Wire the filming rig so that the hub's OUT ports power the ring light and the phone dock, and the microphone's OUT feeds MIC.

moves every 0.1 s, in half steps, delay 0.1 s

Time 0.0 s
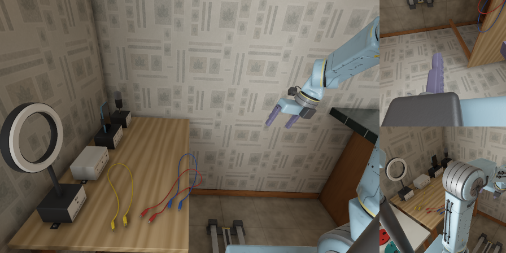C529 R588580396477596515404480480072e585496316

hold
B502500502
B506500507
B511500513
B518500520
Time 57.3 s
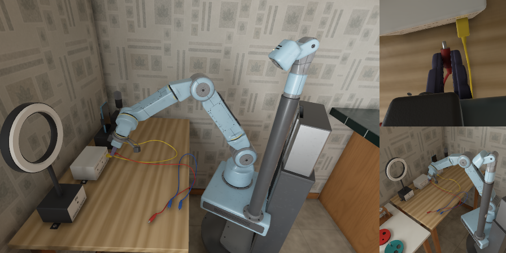C529 R419642426456590497501504600011e514561441

R496540473500500503500
R495534478
R490522487
R485510493
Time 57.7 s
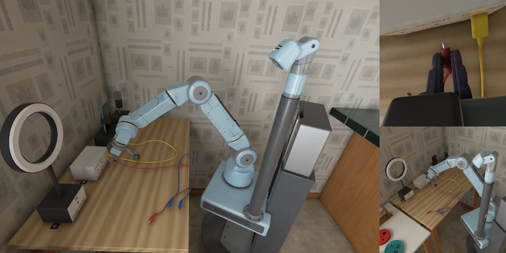C529 R418649421455589497501504600011e511563437

R484502497
R484500500
R483500502
R482500500
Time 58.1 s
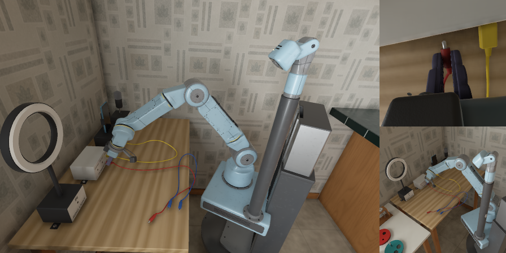C529 R415651421455589497501504600011e509566436

R482500500
R483500502
R479500501
R476500501
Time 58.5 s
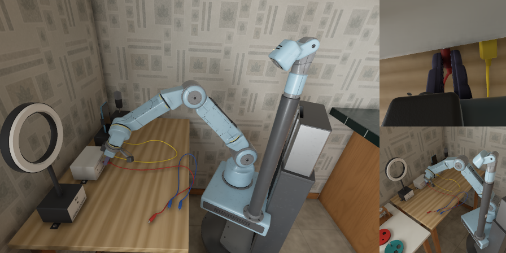C529 R412651421456590497501504600011e506568437

hold
hold
R492500501
R497500500
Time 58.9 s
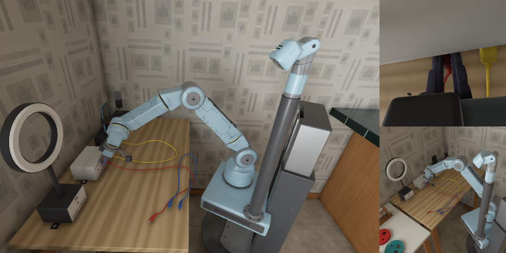C529 R410651421457590497501504600011e505569437

R502500501
R504500501
hold
hold
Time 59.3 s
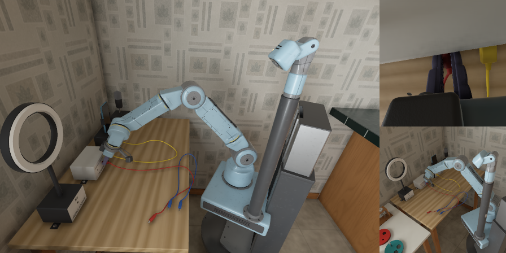C529 R411651421455589497500504600011e506568437

R502500501
R500500500501500498510
hold
hold
hold
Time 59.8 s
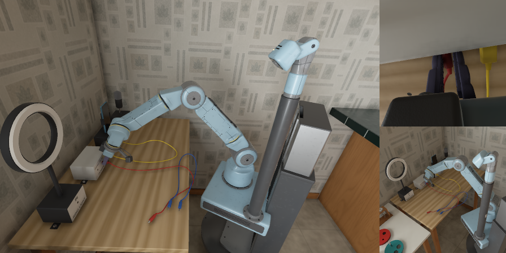C529 R410651421455589497500503600018e506568436

hold
hold
R507486498
R518470494500498500500
R539456478500490500503
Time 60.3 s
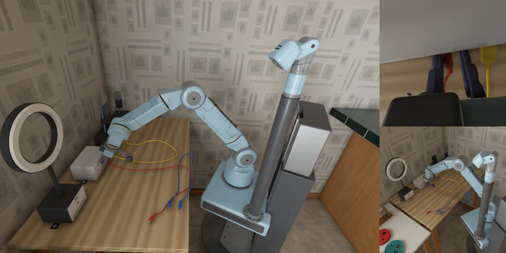C529 R411650420455589497500503600021e506568436

R558454462500480500500
R574460445501470498500
R582470436501464498500
R586480431501462498500
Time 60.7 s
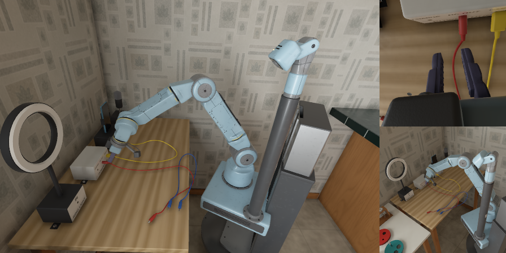C529 R423640413456590491486503599024e517559437

R588484428503462500500
R588492428503462500500
R588496428501462498500
R587502429501462498500
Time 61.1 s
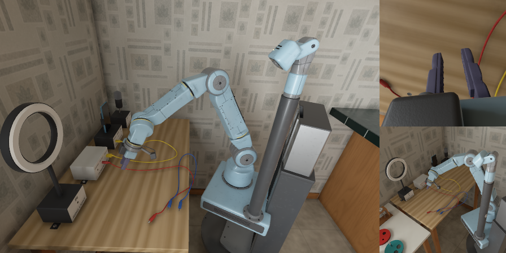C529 R442637397461590481459502591024e528553438

R588508428501462498500
R587516429503462500500
R587522429503462500500
R586526431501462498500
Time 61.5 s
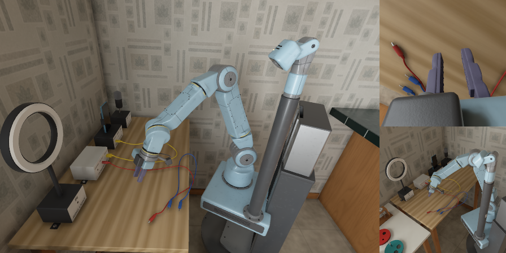C529 R461638382468590472435501576024e535549437

R579528436500466500500
R563526449500472500500
R548520462500478500500
R524512481
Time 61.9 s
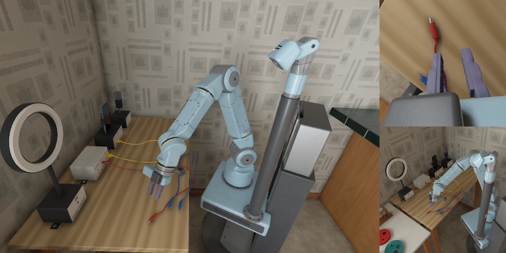C529 R478644368476591465417500556024e536549434

R508504494
R502500501501500498500
hold
R500500500500500500500
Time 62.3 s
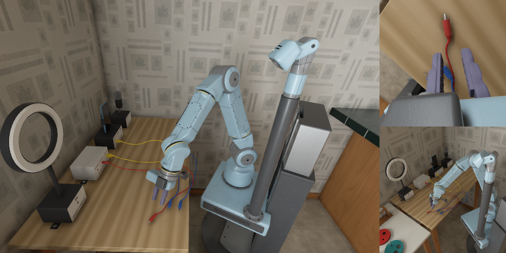C529 R482646366478591464415500552024e536549433

hold
hold
R487518484
R477538468
R477546465
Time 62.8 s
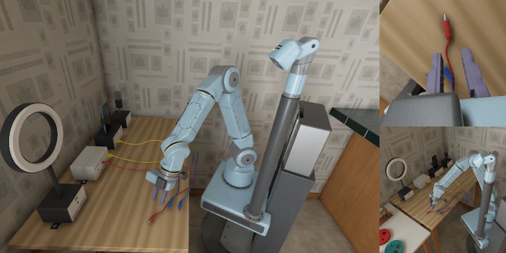C529 R481647365478591464415500552024e534550432

R485540474
R490538484
R492534491
R495522496
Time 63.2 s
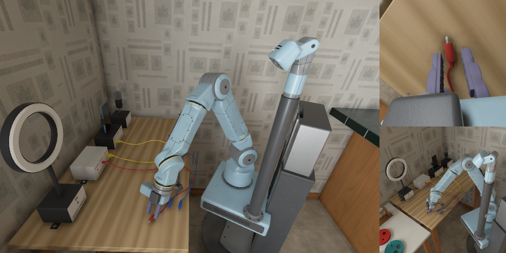C529 R477656359478591464415500552024e526555425

hold
R500502500
R500502500500502500476
hold
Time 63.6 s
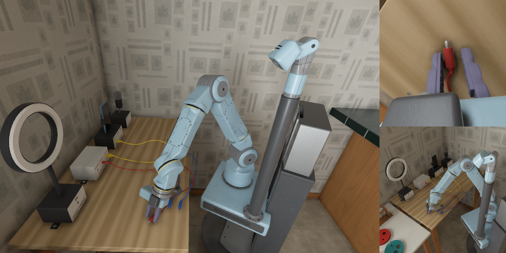C529 R477659358478591464415500552024e525556424

hold
hold
hold
hold
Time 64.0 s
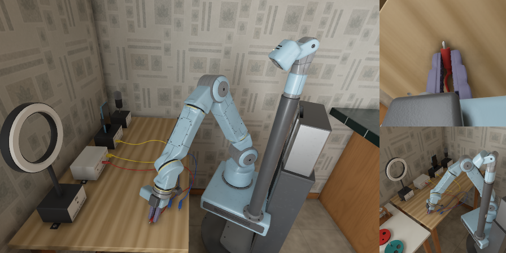C529 R477659358478591464415500553011e525556424

hold
hold
R497478500
R490452502500504500500
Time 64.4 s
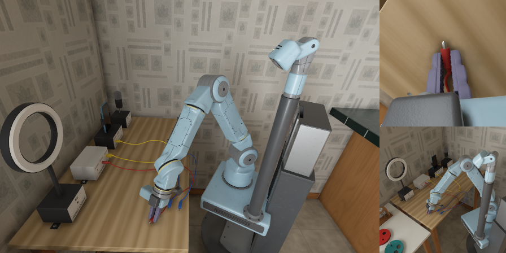C529 R477659358478591465415500553010e525556424

R467440509498518499500
R444442514498528496500
R432448516497534495500
R429454519495536496500
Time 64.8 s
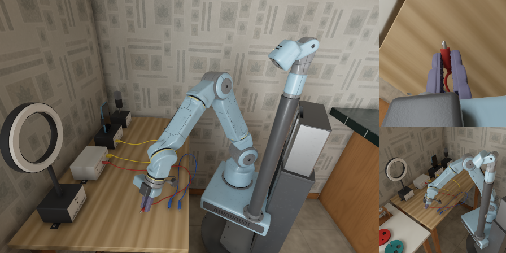C529 R468646360474591467424502565010e528554426

R429464519497536497500
R428470518497536497500
R429476517494536498500
R429482517494534498500
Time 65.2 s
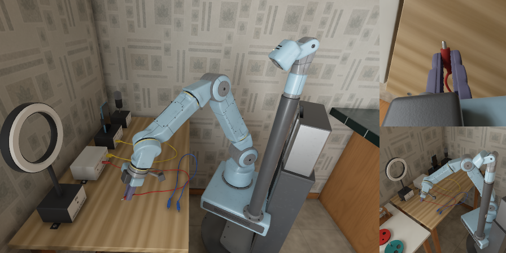C529 R452639364468591472445506583010e526555425

R428490518496534499500
R428496518496536499500
R431502518496536499500
R429510519496536499500
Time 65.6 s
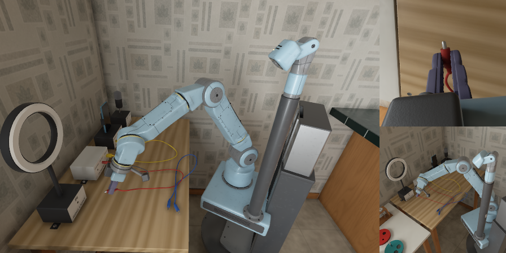C529 R436636368463590479469510595010e521560421

R431518518496534499500
R436520517494532501500
R447520513496528499500
R461516509497520500500
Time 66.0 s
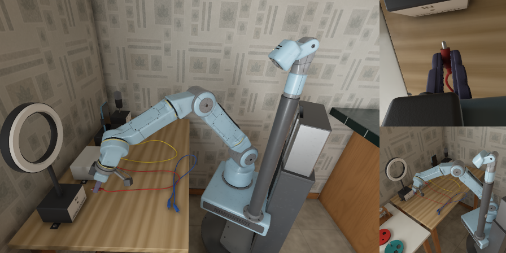C529 R422641372459590485494513599010e513567416

R481508505499510502500
R495502503
hold
hold
R499516486
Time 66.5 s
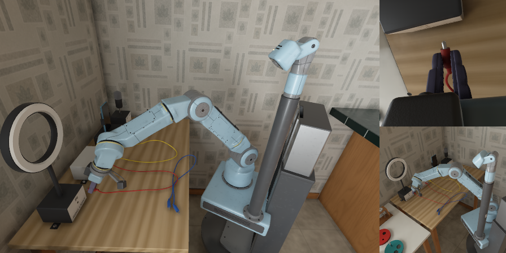C529 R418642373458590488501514599010e510570414

R497534472
R494540466500500503500
R492532472
R488520483
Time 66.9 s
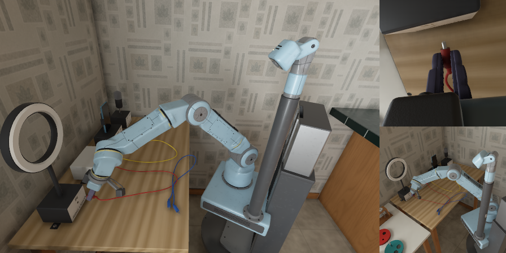C529 R418648368457590488500514599010e508573411

R486510491
R484502497
R483500499
R483500499
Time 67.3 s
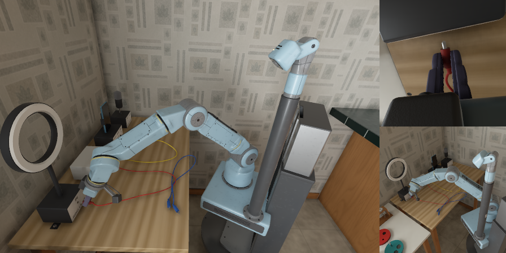C529 R415651366457589488500514599010e505577409

R484500500
R482500500
R479500501
R476500501
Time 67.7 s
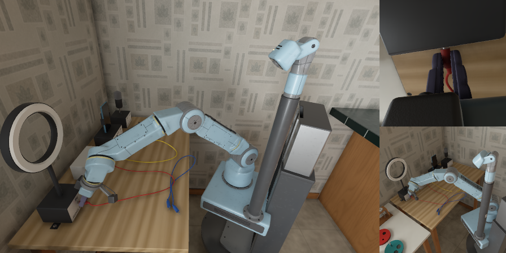C529 R411651366457590488501514599010e503580408

R476500501
R479500501
hold
hold
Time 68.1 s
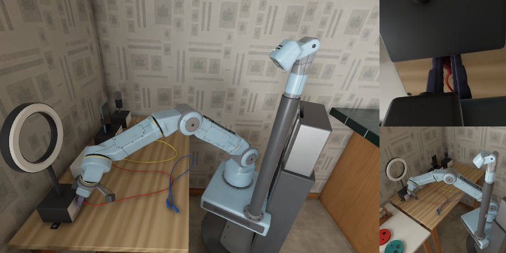C529 R410651366459590488501514599011e501582408

hold
R490500500
R497502500
R502502501
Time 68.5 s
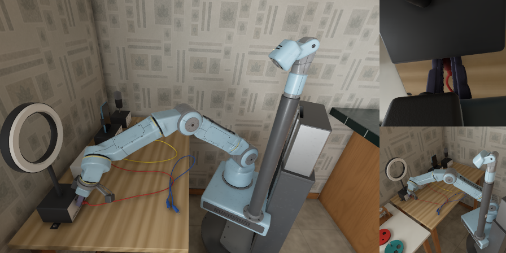C529 R409651366458590488501514599010e501582408

R504500501
hold
hold
R502500501
R500500500500500500510
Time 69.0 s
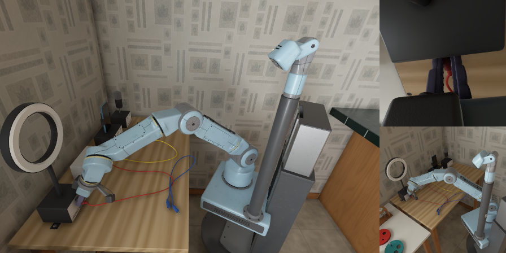C529 R409651366456589487500514599010e502581408

R497500500
hold
hold
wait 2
R506486499
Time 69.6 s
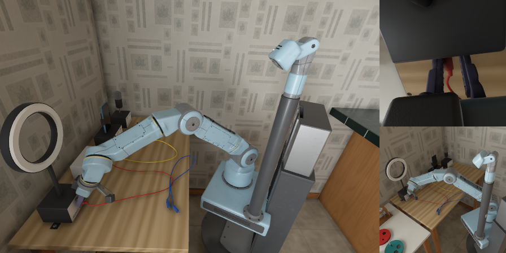C529 R409651366456589487500514599021e501581408

R516472500500500500503
R529462503501490498500
R537464505503480497500
R545472506503472497500
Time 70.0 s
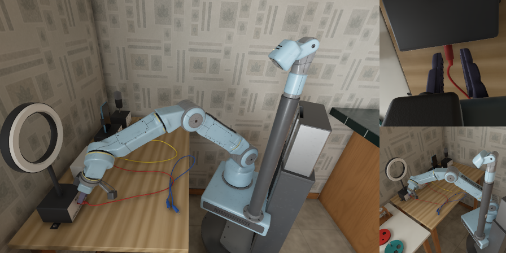C529 R413646366457589486497514599024e504577410

R547480503504466498500
R545486506504462498500
R545486506504462498500
R545488506504464498500
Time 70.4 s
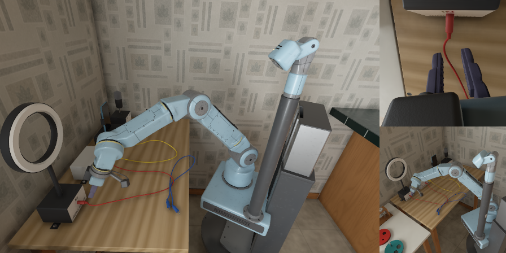C529 R422641367463590479473512596024e509570418

R546490504504464498500
R543492505504464498500
R543492505504462498500
R545494506503462500500
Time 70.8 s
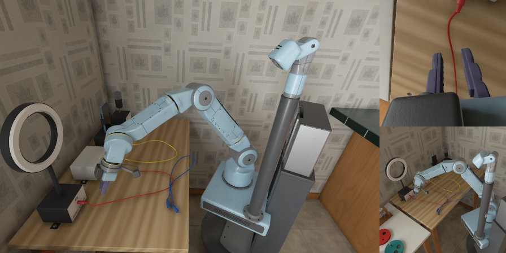C529 R432638368471591472448509585024e512565425

R543494507503464500500
R543496507503464500500
R543496505503464500500
R545498506503464500500
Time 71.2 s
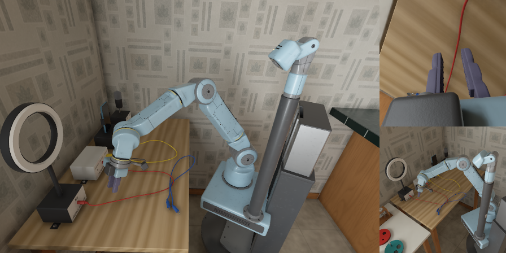C529 R442637369479592467427508567024e515561432

R543500507504462501500
R543500507504462501500
R542500506502464501500
R542504506502464501500
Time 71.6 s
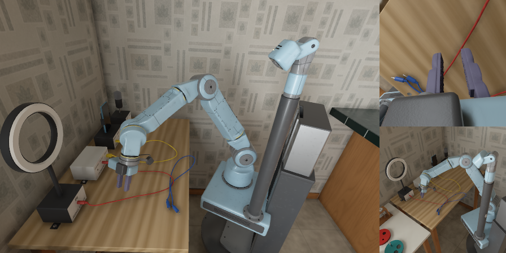C529 R451636371489593465410506544024e517559437

R543504507502464501500
R545504506502462501500
R543506507502464501500
R543508507502464501500e500500526
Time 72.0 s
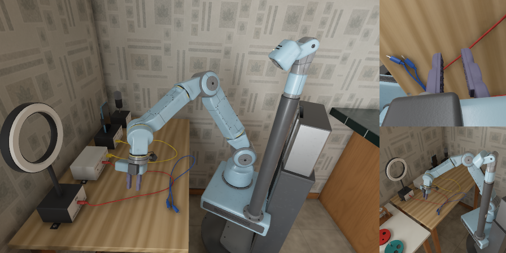C529 R461637372497593463402504518024e519558442

R543508507499464502500e500500526
R543510507499464502500e501500521
R546510507500462500500e502500517
R545512509500462500500e500500516
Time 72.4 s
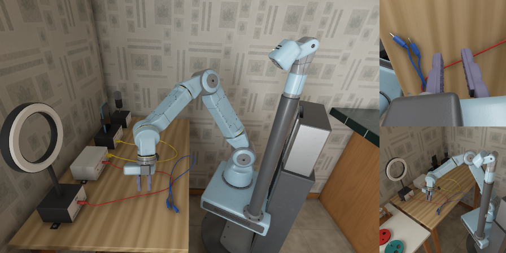C529 R471639374506593464401503490024e519558447

R543514507499464502500e499500517
R546516507499464502500
R545516509497464500500
R545516509497464500500
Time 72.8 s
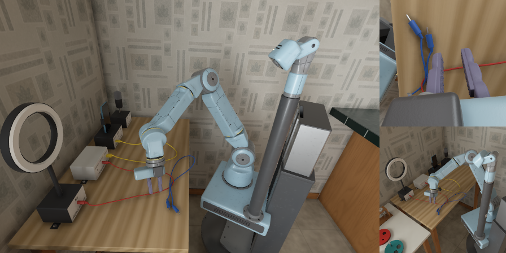C529 R480641376515593466407502463024e519558450

R542516509497466500500
R535516505498472499500
R525512505498480499500
R514506502
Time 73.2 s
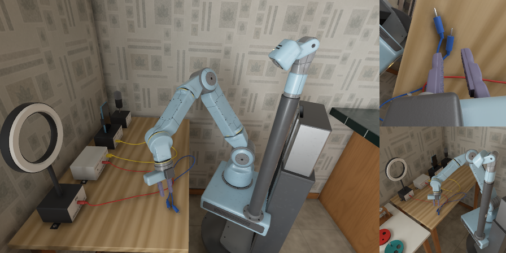C529 R489645377524592469420500441024e518559453

R504502501500496500500
hold
hold
R513516485
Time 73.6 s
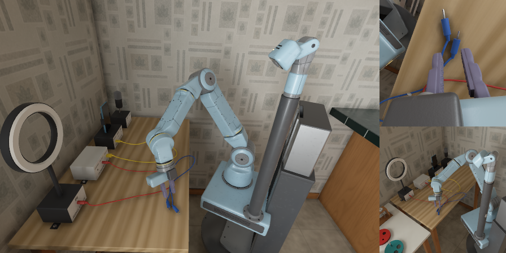C529 R491646378525592470423500437024e517559454

R526534469
R527542468
R519540477499502502500
R513538485
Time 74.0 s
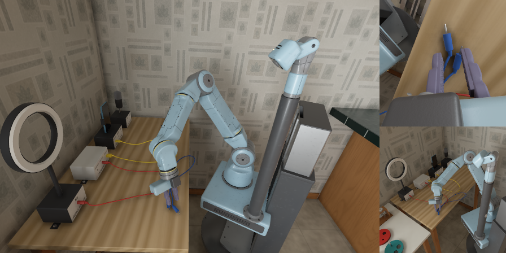C529 R495652373525592470423501437024e514561450

R506534492500500500500
R503520497
hold
R500500500500500500476
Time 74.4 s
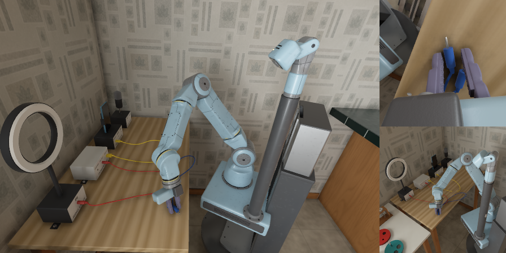C529 R497658371525592470422500437024e511563447

hold
hold
hold
hold
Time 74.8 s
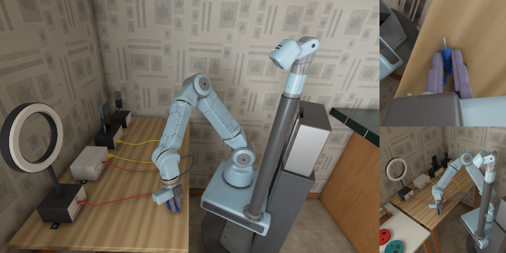C529 R497658371525592470422500437011e511563447

hold
hold
hold
R496476505500504500500
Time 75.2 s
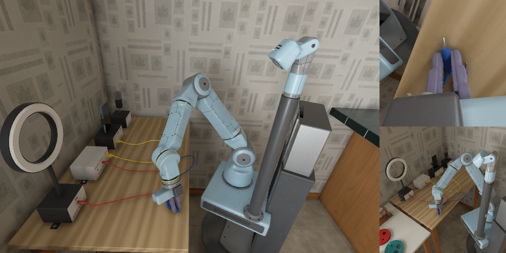C529 R497658371525592470422500437010e511563447

R491452514500508500500
R478452536502518501500
R464464556502530501500
R458472566502536501500
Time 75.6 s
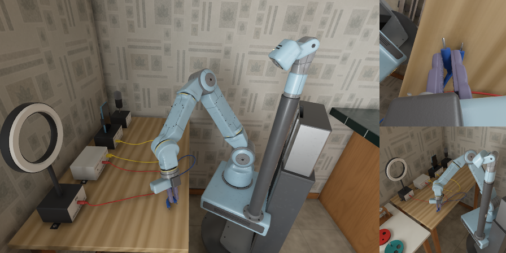C529 R493650376521592468416500445011e517559451

R455474569503538503500
R455476569504538501500
R455478569503538500500
R454480568502538501500
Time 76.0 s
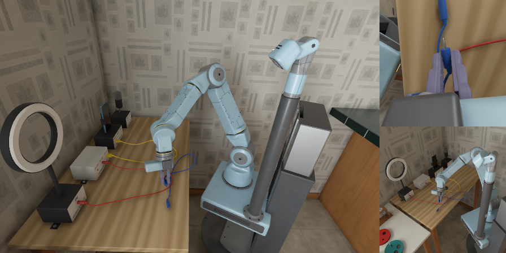C529 R484644391510593465404500472011e527554457

R454480568503538503500
R455482569503538503500
R455484569502536501500
R454484571502538501500
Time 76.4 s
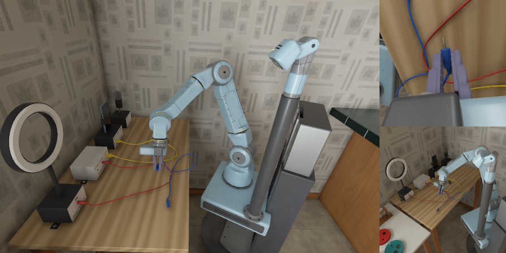C529 R474640406499594465400499500011e534551461

R454486571503538500500
R457488571503536500500
R454490571502536501500
R456490572502538501500
